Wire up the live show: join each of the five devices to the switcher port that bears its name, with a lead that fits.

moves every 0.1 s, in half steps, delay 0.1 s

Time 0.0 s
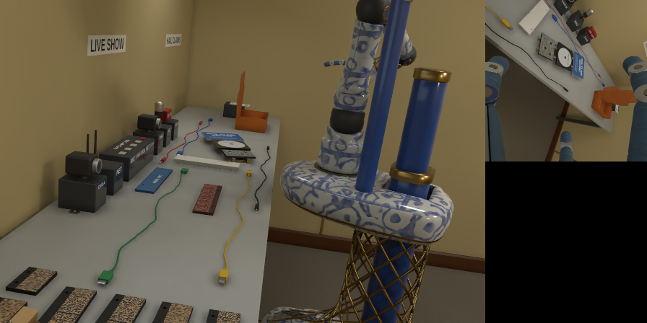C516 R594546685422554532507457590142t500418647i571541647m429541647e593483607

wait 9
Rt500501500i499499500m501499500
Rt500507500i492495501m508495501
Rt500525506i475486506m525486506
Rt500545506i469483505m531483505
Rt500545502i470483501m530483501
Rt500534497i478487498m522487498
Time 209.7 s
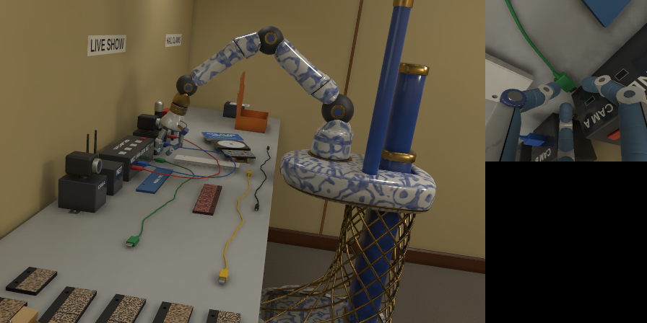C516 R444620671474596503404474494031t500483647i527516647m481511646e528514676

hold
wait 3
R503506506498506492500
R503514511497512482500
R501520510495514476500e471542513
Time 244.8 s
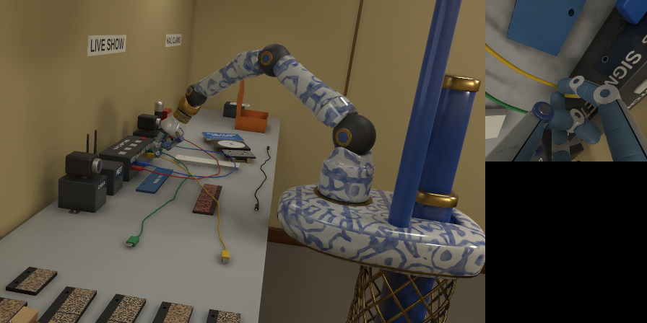C516 R441619658451587506413451510021t500528602i512490641m495491641e528527611

R466516494i486517504m490533510
Ri489520505m485535511
R468518500i495523507m484536511
Ri500527508m483537511
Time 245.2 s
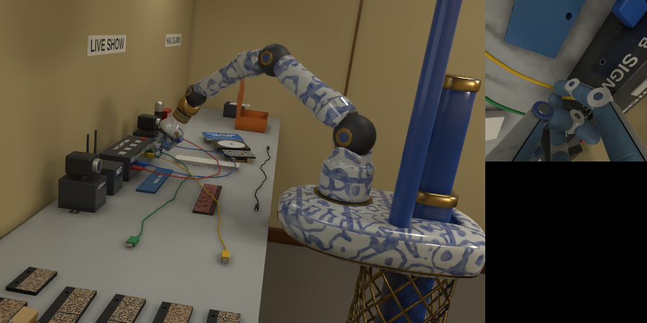C516 R440619656451587506414451510022t500528602i507487642m491489642e528527611

hold
hold
R477518503
R496518502i500523504m514499495
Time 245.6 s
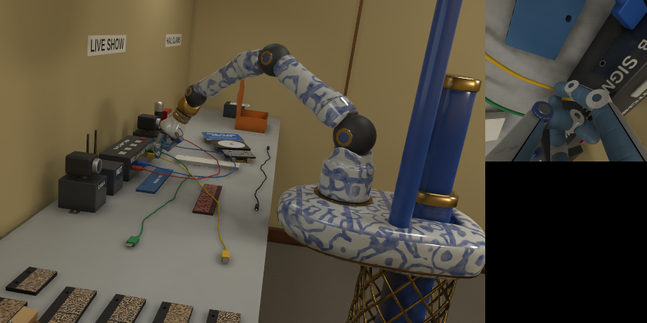C516 R440619656451587506414451510025t500528602i505486641m482505649e527527610

R510514503i507530507m524483489
R515512502i507531506m522481489
R510508499i511533507m518487490
Ri507531507
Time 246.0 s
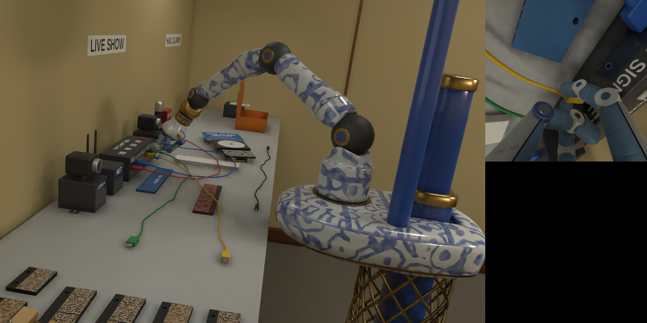C516 R443621657450587506414450510019t500528602i511498644m488507649e530525612

Ri498526505
Ri488520502m511495493
R497502501500500500500i481516499
Ri478514497
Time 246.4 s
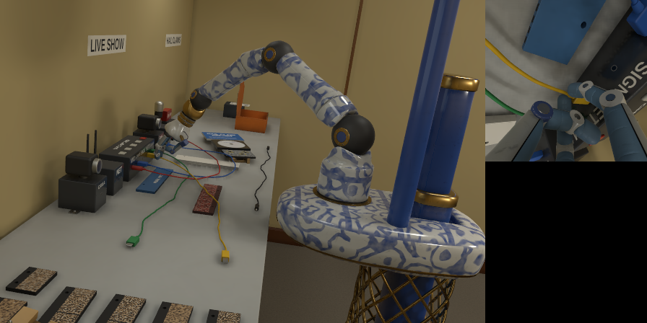C516 R444621656450587506414450509015t500528602i510504647m493500645e531524612

hold
hold
Ri498498496
Ri514508500m488507501
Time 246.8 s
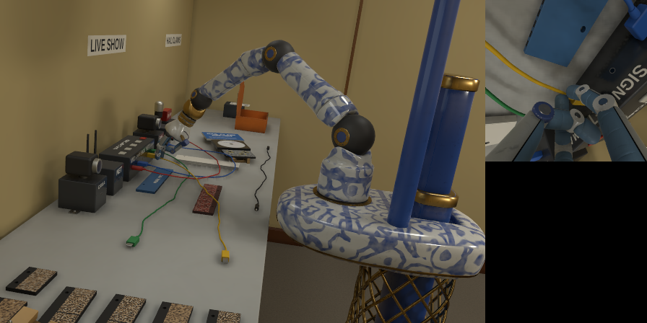C516 R445621655451587505414450509013t500528602i507505649m493498644e531524612

Ri512508499m488508499
Ri511511499m488508499
Ri514518501m484509501
Ri518523504m490505503
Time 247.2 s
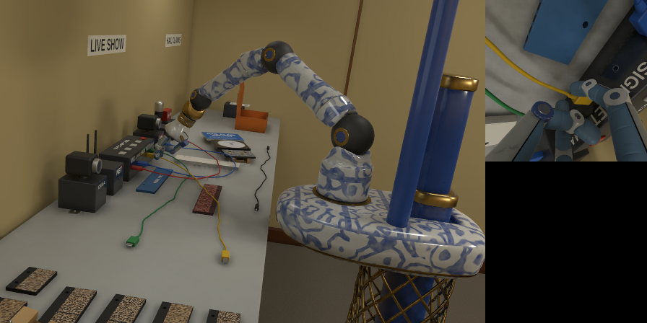C516 R444622657451587506414450509026t500528602i516507645m484503643e531525612

Ri508509504m494504504
Ri498495501m500503502
Ri493489498m502503501
Ri494491497m502503500
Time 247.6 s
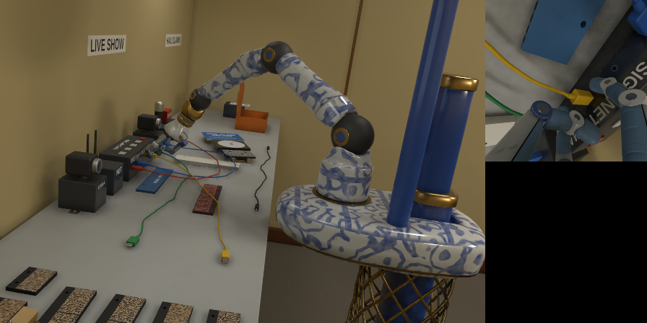C516 R444622656450587506414450509044t500528602i527520649m475510646e531525612

Ri497495498
hold
hold
R508480495500498500500
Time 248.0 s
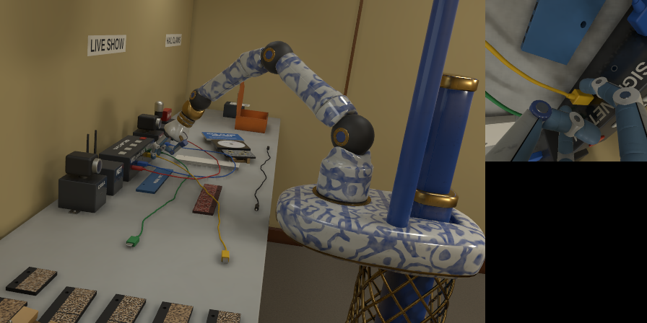C516 R444622656450587506414450509039t500528602i523514647m477512646e531525612

R515460486500494500500
R519452453500484500500m500501500
R517458420501472498500
R515472400503464499500
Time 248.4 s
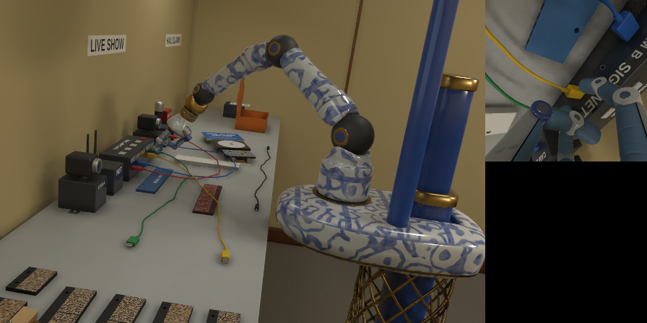C516 R446615652450586504414450505038t500528602i523514647m477513646e535518610

R512484393502462501500
R507496393500460500500
R506500392501460498500
R504502391501460498500
